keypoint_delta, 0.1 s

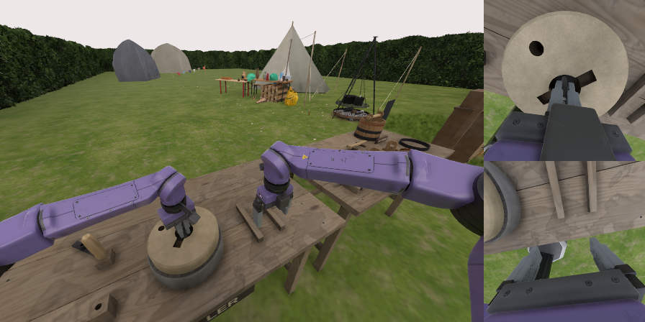R 94 420 342, 0 100 1, 89 0 47, 94. L -197 491 336, 0 100 1, 74 -1 67, 11. Base. Camera 615, 0 53 85, 100 0 0

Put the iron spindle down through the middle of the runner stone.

R500500500 L500503501492500491508500506 B500500500
